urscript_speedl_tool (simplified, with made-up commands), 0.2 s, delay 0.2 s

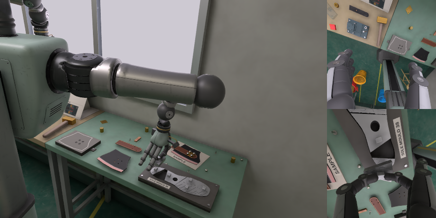R 28 624 808, -6 99 -8, -66 -10 -74, 11, tips 0 -16 129, 23 86 142, 0 13 130, -23 89 140. L -552 306 1068, 0 100 0, 98 0 -19, 126, tips 0 76 145, 23 -74 147, 0 -74 147, -23 -74 147. Base. Camera 701, 3 42 91, 100 -8 0

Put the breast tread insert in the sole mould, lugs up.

right: speedl(in_tool([0.060, 0.035, 0.043, 0.00, 0.07, -0.40]), a=5)
right: rq_move(255)
right: set_thumb([0.000, 0.000, 0.000])
right: set_index([0.000, 0.000, 0.000])
right: set_middle([0.000, 0.000, 0.000])
right: set_ring([0.000, 0.000, 0.000])
left: speedl(in_tool([0.000, 0.000, 0.000, 0.00, 0.00, 0.00]), a=5)
left: rq_move(0)
left: set_thumb([0.000, 0.000, 0.000])
left: set_index([0.000, 0.000, 0.000])
left: set_middle([0.000, 0.000, 0.000])
left: set_ring([0.000, 0.000, 0.000])
set_base([0.000, 0.000, 0.00])
